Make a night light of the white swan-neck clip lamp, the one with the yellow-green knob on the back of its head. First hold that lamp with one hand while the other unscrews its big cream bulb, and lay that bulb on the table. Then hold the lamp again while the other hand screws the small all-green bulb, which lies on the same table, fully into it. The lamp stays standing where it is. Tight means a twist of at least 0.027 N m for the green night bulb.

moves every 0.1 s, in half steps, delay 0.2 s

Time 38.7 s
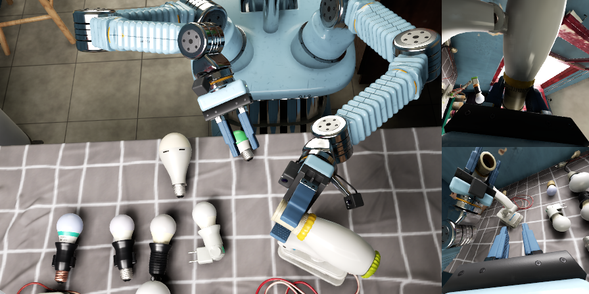C564 R490712351535543417407528476037e403715434 L504685303455466417530407522042e584721409

R482562574472482515500
R485558569468480513500
R490554562468480513500
R494542548473484511500
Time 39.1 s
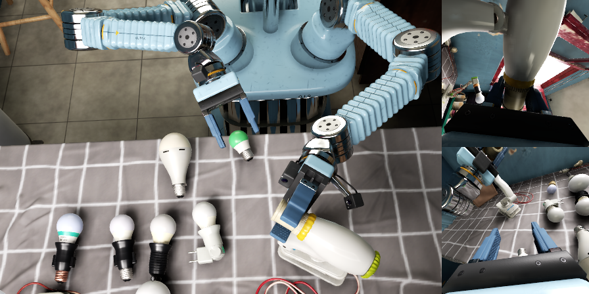C564 R487724364539533414408515464066e392724442 L504685303455466417530407522042e584721409

R497526533483488507500
R499512518492494503500
hold
R500498502498500500500
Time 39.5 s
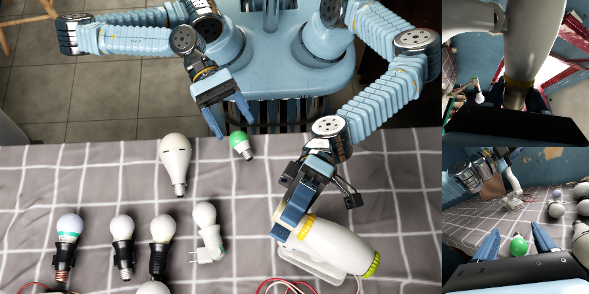C564 R485733373547521414412501453066e383736448 L504685303455466417530407522042e584721409

hold
hold
hold
R504504497
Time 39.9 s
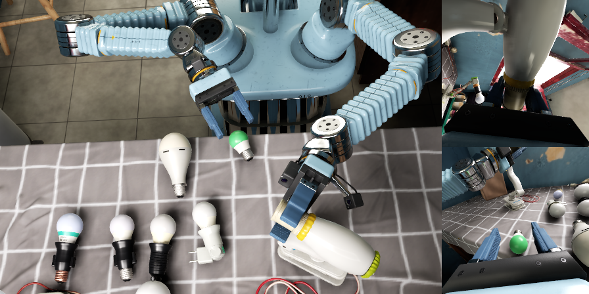C564 R485733374547519414412500452066e382738449 L504685303455466417530407522042e584721409

R507514493502500500500
R510528488e504520475
R512536484e505528469
R513542482e503530469
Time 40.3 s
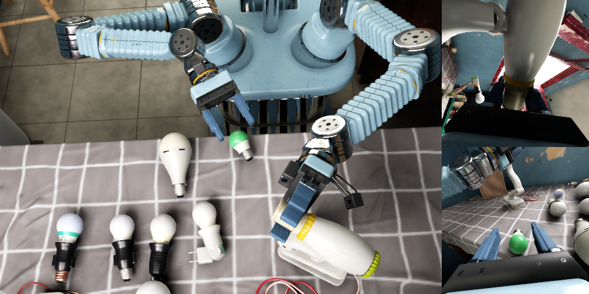C564 R485735373547520414412500452066e383738448 L504685303455466417530407522042e584721409

R512540484e507530470
R510530488e504524477
R507520493e505518483
R504508497e503510491
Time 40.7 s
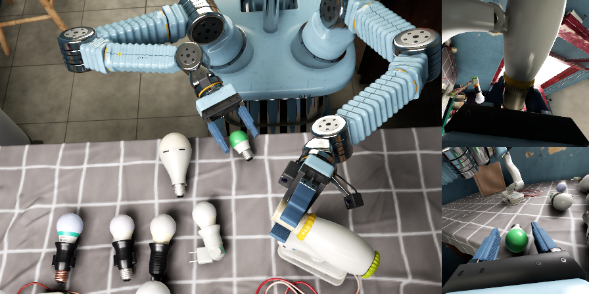C564 R487744369548520414413500452066e384744442 L504685303455466417530407522042e584721409

hold
hold
R500496502500500502497
hold
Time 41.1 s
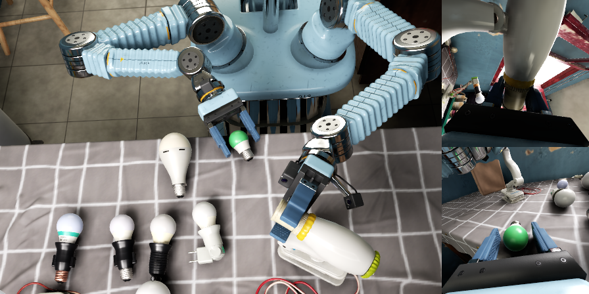C564 R488746368547520414412500452066e384746440 L504685303455466417530407522042e584721409

R502496502500500500497
hold
R502496502500500500497
R500496502
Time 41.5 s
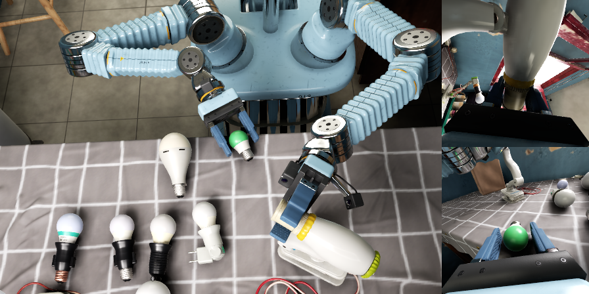C564 R488746368547521414412500452061e384746440 L504685303455466417530407522042e584721409

R500496500500500500497
hold
R500498502500500500497
hold
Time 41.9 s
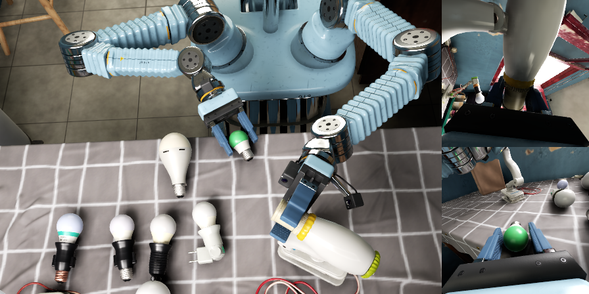C564 R488746368547521414412500452055e384745440 L504685303455466417530407522042e584721409

R500498502500500500497
hold
R502496502500500500497
hold
